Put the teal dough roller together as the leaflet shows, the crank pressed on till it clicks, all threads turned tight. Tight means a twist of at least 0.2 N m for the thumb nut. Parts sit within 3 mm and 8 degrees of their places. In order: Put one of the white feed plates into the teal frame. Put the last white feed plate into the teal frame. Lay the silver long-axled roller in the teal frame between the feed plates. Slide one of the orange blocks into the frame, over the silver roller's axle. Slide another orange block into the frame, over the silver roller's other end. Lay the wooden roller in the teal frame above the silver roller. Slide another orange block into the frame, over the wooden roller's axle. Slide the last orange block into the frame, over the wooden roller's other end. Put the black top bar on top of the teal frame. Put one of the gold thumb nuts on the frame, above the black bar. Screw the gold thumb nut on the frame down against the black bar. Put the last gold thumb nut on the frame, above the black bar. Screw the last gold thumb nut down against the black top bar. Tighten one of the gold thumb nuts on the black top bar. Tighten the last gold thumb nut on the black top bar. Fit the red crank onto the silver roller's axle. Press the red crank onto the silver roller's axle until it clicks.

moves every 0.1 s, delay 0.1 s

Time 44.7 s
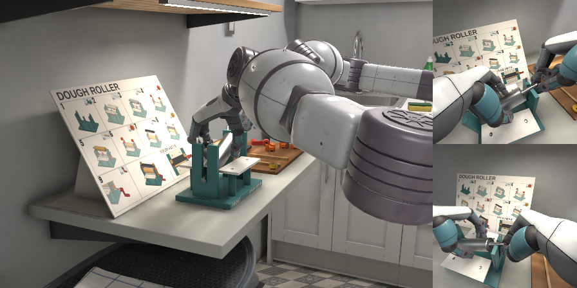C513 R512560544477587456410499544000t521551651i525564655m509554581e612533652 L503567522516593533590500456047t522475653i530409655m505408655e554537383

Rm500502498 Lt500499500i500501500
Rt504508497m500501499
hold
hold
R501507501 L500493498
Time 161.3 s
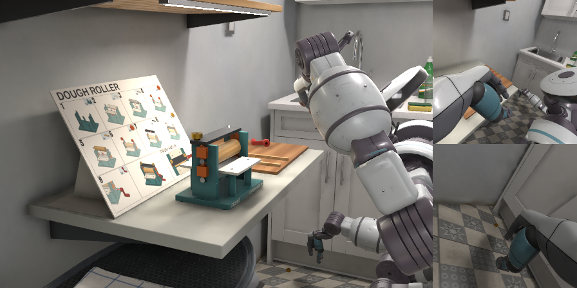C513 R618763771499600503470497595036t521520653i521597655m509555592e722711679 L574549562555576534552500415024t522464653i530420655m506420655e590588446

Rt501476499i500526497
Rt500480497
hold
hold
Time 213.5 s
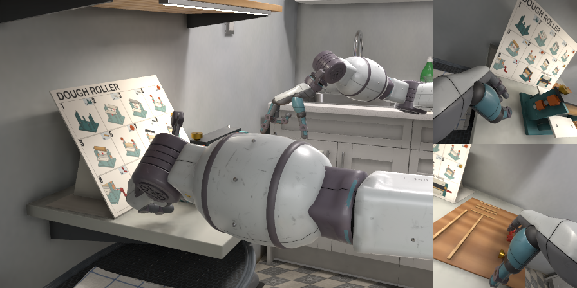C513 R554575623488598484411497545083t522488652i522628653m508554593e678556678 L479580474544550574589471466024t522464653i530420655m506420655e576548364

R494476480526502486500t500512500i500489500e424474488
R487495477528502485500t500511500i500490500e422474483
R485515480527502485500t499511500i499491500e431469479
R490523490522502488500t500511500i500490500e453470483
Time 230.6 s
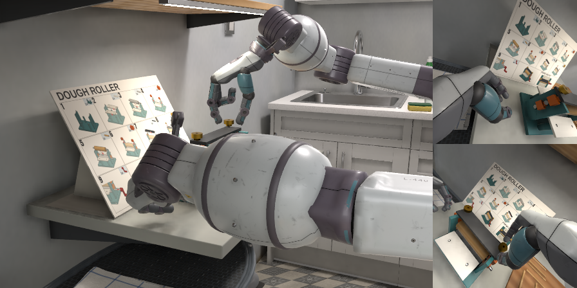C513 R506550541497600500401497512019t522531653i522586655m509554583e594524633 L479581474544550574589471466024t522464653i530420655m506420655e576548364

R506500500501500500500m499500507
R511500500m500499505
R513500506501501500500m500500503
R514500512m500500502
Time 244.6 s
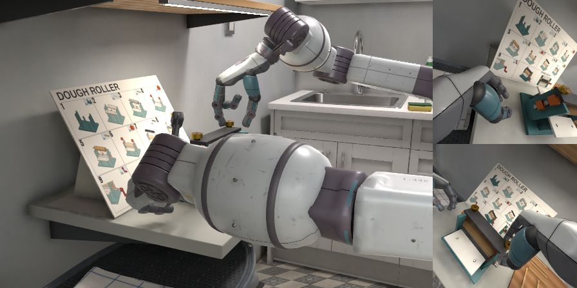C513 R510551538497600501401497512022t521530653i523591656m509554593e593523632 L479581474544550574590471466024t522464653i530420655m506420655e576548364

R509500519i500493499
R513500514i500490498
R514500507i500491499
R509500503i500493499
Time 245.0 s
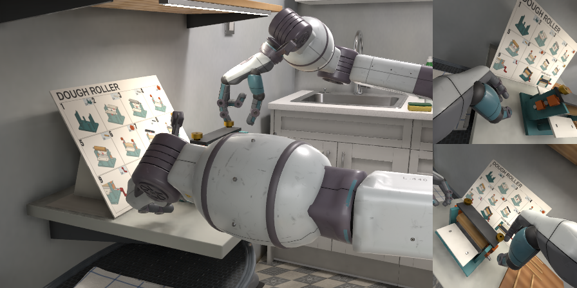C513 R514551545496600501401496512020t521530653i522586654m509554593e598524638 L479580474544550574589471466024t522464653i530420655m506420655e576548364

Ri500500501
Ri500503500
hold
R501499499
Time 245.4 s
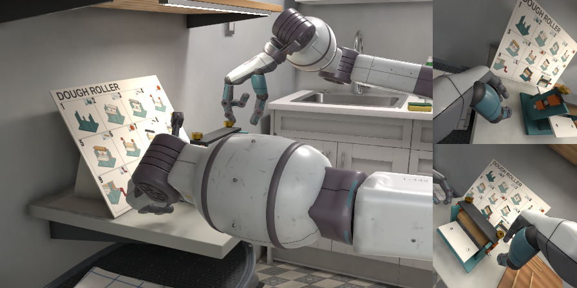C513 R515551545497600501401496512020t521530653i523585655m509554593e600524640 L479581474544550574589471466024t522464653i530420655m506420655e576548364

R506499495
R510500491501500500500
R507500486
R501500483
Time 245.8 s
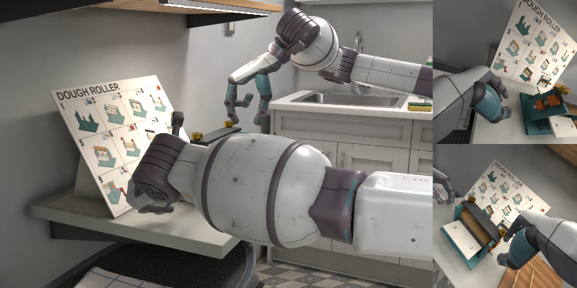C513 R518551543496600502401496512020t521530653i523586654m509554593e599524639 L479581474544550574589471466024t522464653i530420655m506420655e576548364

R495501481500500500500i500501501e489495486
R490501480
R485502484i499505501
R482501493i499505501
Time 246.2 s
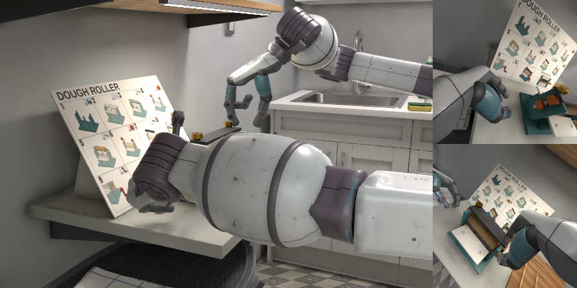C513 R516551535496600502401496512019t521530653i523584655m509554593e595522633 L479580474544550574590471466024t522464653i530420655m506420655e576548364

R483500503i499501500
R487499510i500499500
R495500515
R503500518e511500514
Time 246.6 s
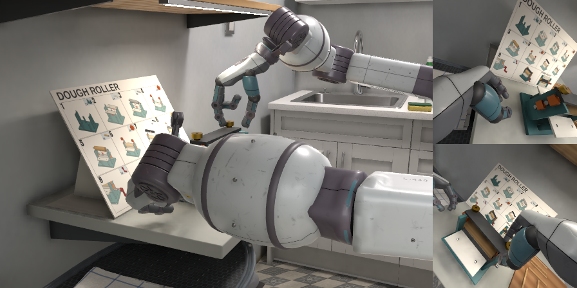C513 R509551537497600502401497512021t521530653i522587655m509554593e592523630 L479581474544550574589471466024t522464653i530420655m506420655e576548364

R507500520
R510500520
R513500515i500493499
R516499507i500494499
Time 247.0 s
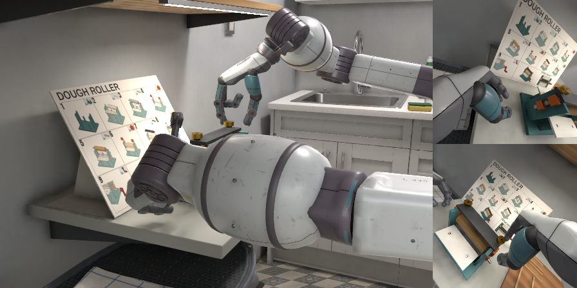C513 R512551545496600502401496512021t521530653i522588655m509554593e597524637 L479581474544550574589471466024t522464653i530420655m506420655e576548364

R515500498i500496499
R513501489i500500499
R507500484i500501500
R501500483e491493488
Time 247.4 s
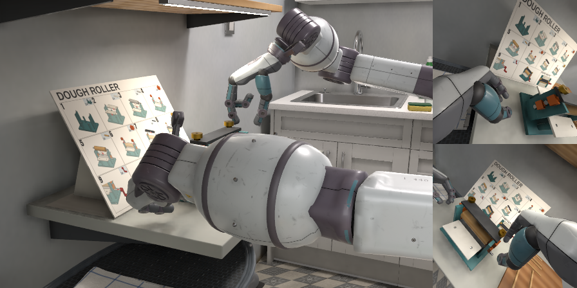C513 R518551543496600502401496512019t521530653i523585654m509554593e599524639 L479581474544550574589471466024t522464653i530420655m506420655e576548364

R496500482i500502501
R491501481i499504501
R485502485i499504501
R481501493i499505501
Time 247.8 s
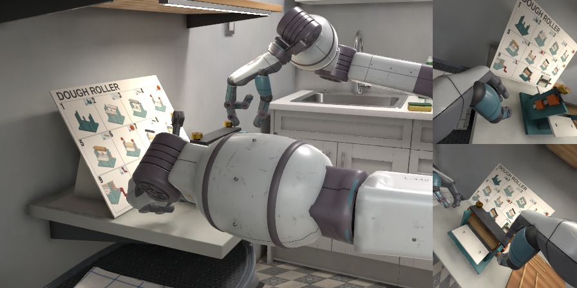C513 R516551535496600502401496512020t521530653i523585655m509554593e595522633 L479580474544550574589471466024t522464653i530420655m506420655e576548364

R483500502i500502500
R487499510i500500499
R495500516i500499500
R503500518e511500514
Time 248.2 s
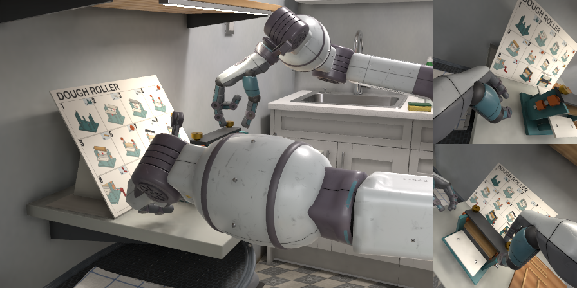C513 R509551537497600502401497512020t521530653i522587654m509554593e592523630 L479581474544550574589471466024t522464653i530420655m506420655e576548364

R507500520
R509500520i499495499
R513500516i500492499
R515500509i500493499
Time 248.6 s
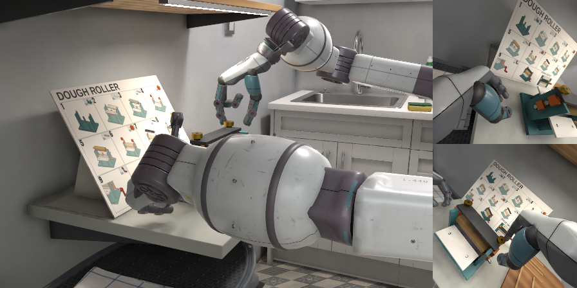C513 R512551544496600502401496512021t521530653i522589655m509554593e597524637 L479581474544550574589471466024t522464653i530420655m506420655e576548364

R509500503i500498499
R503500500
Ri500502500
hold
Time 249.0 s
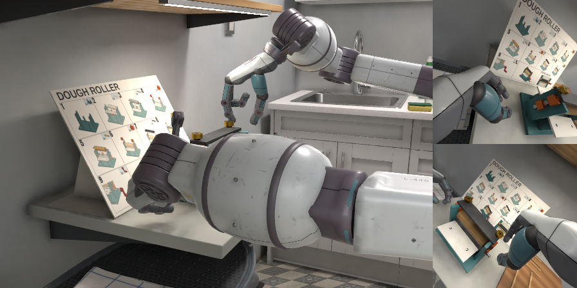C513 R515551546496600502401496512020t521530653i523585654m509554593e600524640 L479581474544550574589471466024t522464653i530420655m506420655e576548364

hold
Lt500505501i500492502m500497501
Lt499520502i501476503m500484502
Lt500534502i503463501m501472503
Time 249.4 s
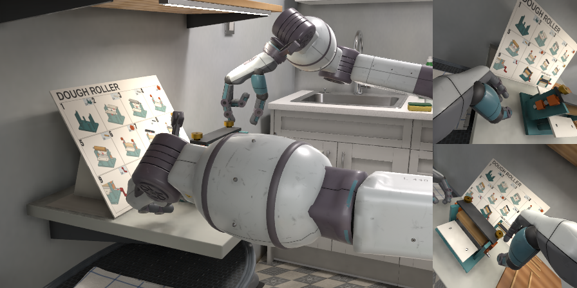C513 R515551546496600502401496512020t521530653i523586655m509554593e600524640 L479581474544550574589471466029t521467654i530415656m506418655e576548364

Lt500542498i503464498m503459500
Lt501531496i503477497m503470499
Lt500517496i501486497m502478497
hold
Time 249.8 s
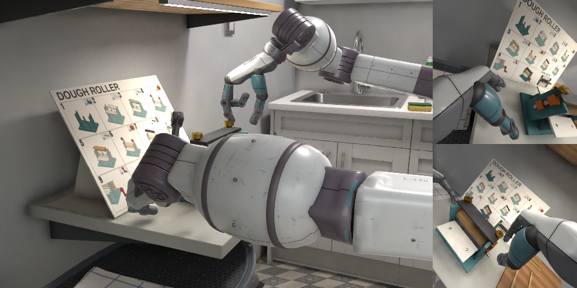C513 R515551546496600502401496512020t521530653i523586655m509554593e600524640 L479581474544550574589471466113t522510653i533375655m509377656e576548364

hold
hold
R502491506t500498500i499502500 L501487504495500503500t500494501i500501500m500501499
R505482514499500500500t500494500i499506500 L502473508490500507500t500491501i500505500m500505499
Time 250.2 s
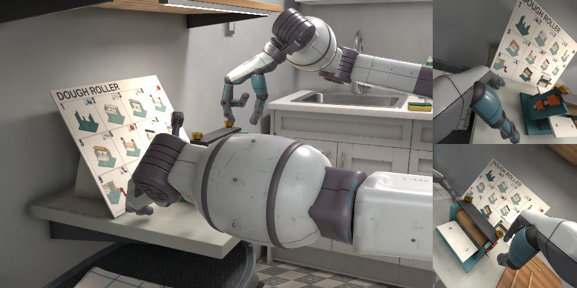C513 R515551546497600502401496512020t521530653i523586655m509554593e600524640 L479580474544551574590471466119t521513652i533372654m509370655e576548364

R510480529497500501500t500491500i499509500e521496520 L505459514484499511500t500489501i501507500m500508500
R513486541495500501500t500489500i499511500e531501529 L508451519480499514500t500489500i501507499m500510500
R514495546495501500500t500489500i499511500 L508449522479498514500t500489500m500510500
R514503546495501500500t500489500i500511500 L507453522479497512500t500489500i500505499m500511500
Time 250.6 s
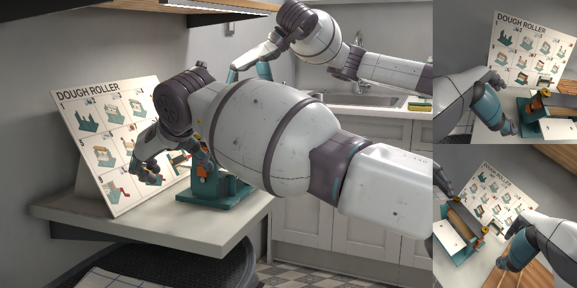C513 R519543560495600497401496513036t521520653i521597655m509554593e608523648 L480563480532574559594480474097t521499653i534383655m509380654e573548366

R513508544495500500500t500489500i500511500 L507458523479497511500t500489500i500507499m500511500
R512509543495500500500t500488500i500511500e539517528 L508460525479497510500t500489500i500509500m500511500
R512509544495500500500t500489500i500510500e540516526 L510461527479496510500t500489500i500510500m500511500
R513509548495500501500t500493500i500506500e544516525 L513470535478496510500t500490500i500511500m500511500
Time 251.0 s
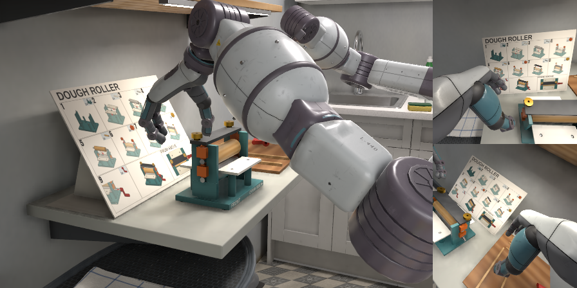C513 R525547578495599490401497514057t521506653i521611655m509554593e624530661 L483546488516592535598489485073t521486653i534392655m509394654e557553380

R514511554494501501500e548520524 L516482545476495509500t500491500i500511500m500511500
R512513559493501501500e551519522 L514497540479495508500i500511500m500510500e464486552
R510514561493500500500e549517518 L509511527484497506500t500499500i500505500m500505500e481486529
R508514558494500501500e545516514 L504516512491498503500t500499500i500505500m500504500e494489508
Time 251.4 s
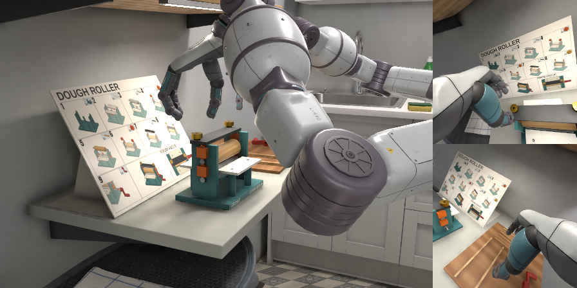C513 R530552603494598481401497515064t521501653i521615655m509554593e645538672 L488540503501600506600499494050t521476653i534406655m509407654e539549403

R506517555494501501500e541516511 L502514503t500498500i500502500e500493499
R506522555494501501500e538516508 L500508499t500501500i500501500m501500500e502497496
R507527555494501501500e535516506 L500504500t500499500i500501500m501500500
R507532549494501501500e531515504 Lt500493499i500505499m500504499
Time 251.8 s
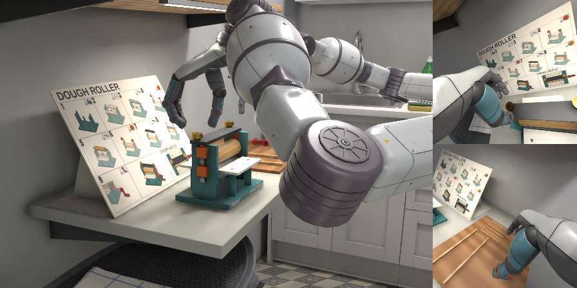C513 R533560626493596472401497515064t521501653i521615655m509554593e663545677 L488545504499600501600501496047t521476653i534408655m509409654e538546404

R506533541494500501500e524514502 Lt500499500i500501500m499500500
R503529526496500500500e516511501
R501525511497501500500e508509500 Lm500498501
R499519500e505507500 Lt500501500
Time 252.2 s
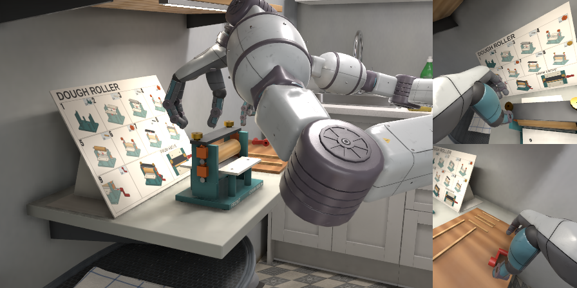C513 R536573641492593465401498516064t521501653i521615655m509554593e674551678 L489545505499600501600501495044t521474653i534410655m509409654e538546404

R499513497
R500506497 L500500500499500500500
R500502499
hold
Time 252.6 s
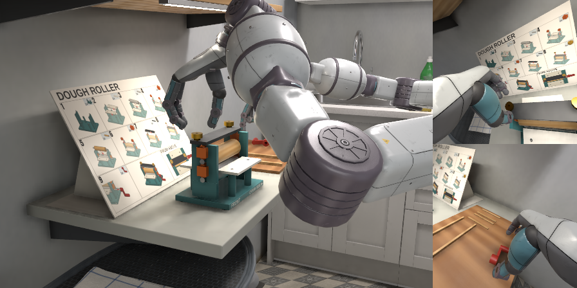C513 R535578640492593464401498516064t521501653i521615655m509554593e675553678 L488545505500600500600501496045t521475653i534409655m509409655e538546404

hold
L501506500t500499500i500501500m500501500
L501512499500501499500t500496500i500504500m500505500
L501514499t500495500i500505500m500505500
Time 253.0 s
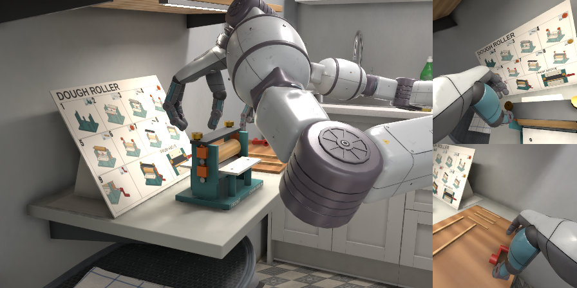C513 R535578641492593464401498516064t521501653i521615655m509554593e676553678 L489547505500600500600500495044t521474653i534410655m509409655e538546404

L500510499i500505500m500506500
L500506500t500496500i500505500m500506500
Lt500496500i500505500m500506500
Li500505500m500506500
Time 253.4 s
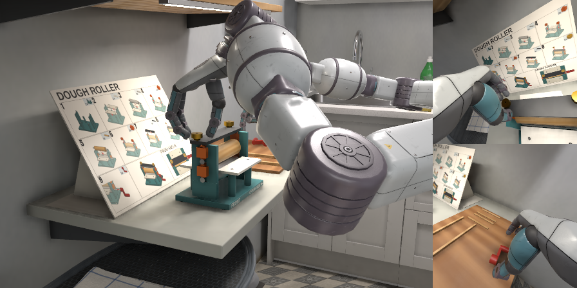C513 R535578641492593464401498516064t521501653i521615655m509554593e676553678 L489551504500600500600500495032t521469653i534416655m509417655e539548402

Lt500496500i500505500m500506500
Lt500496500i500505500m500506500
Lt500496500i500505500m500501500
Lt500496500i500505500
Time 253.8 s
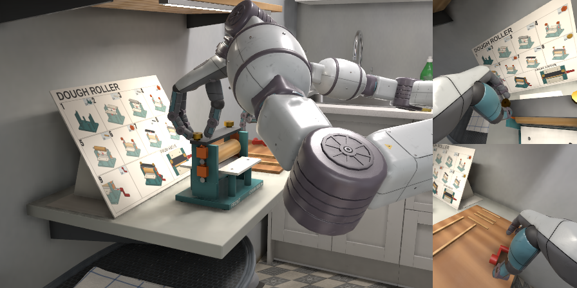C513 R535578641492593464401498516064t521501653i521615655m509554593e676553678 L489551504500600500600500495021t522464653i534422655m509423655e539548402

Lt500496500i500501500m500499499
Lt500496500
L500500500500501500500t500498500
L500500500500509500500t501488496i499509497m500507497
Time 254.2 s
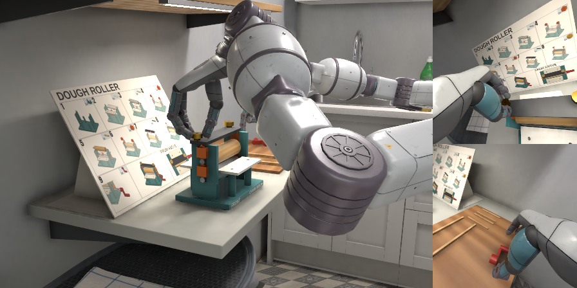C513 R535578641492593464401498516064t521501653i521615655m509554593e675553678 L489551504500600500600500494018t522461653i534423655m509421655e539548402

L500500500500518500500t502477492i498516495m499513495
L500500500501523500500t502476491m499513495
L500499499501523500500t502474490i497515495m499514495e512500481
L500500500501523500500t502477492i497512496m500511496
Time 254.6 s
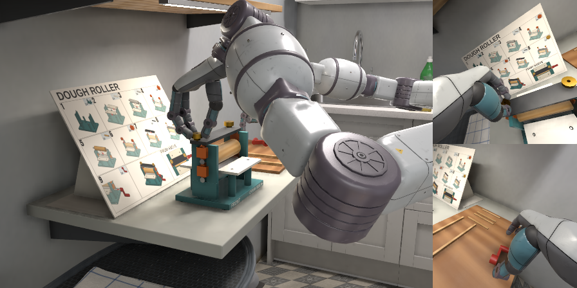C513 R535578640492593464401498516064t521501653i521615655m509554593e676553678 L489551504500600500595500468013t522459653i535426654m508424654e542549398

L500500500501523500500t503474490i497514495m500512495
R500500500 L500500500501523500500t503471488i497516494m500514493
L500500500501523500500t502477491i497513495m500511495
L500500500500523500500t502478492i497512496
